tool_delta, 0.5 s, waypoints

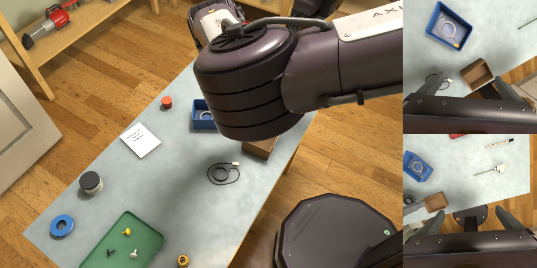R 243 487 636, 0 100 0, 70 0 71, 110. L 77 594 495, 22 97 9, 88 -24 41, 110. Camera 732, -3 82 57, 100 3 0

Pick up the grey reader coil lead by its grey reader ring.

R500500500500500500500 L557480459527497528500
